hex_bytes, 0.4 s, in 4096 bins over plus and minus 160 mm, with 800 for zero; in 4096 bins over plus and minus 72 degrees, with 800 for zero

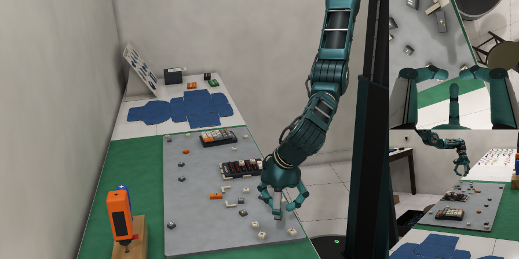R 166 598 813, 0 100 0, 63 0 -78, 25, tips 0 -21 136, 17 10 137, -18 10 136. Base. Camera 663, -4 39 92, 100 9 0

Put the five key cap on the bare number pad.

81A9358B18018036C7D4C800800800800800800800800800800800800
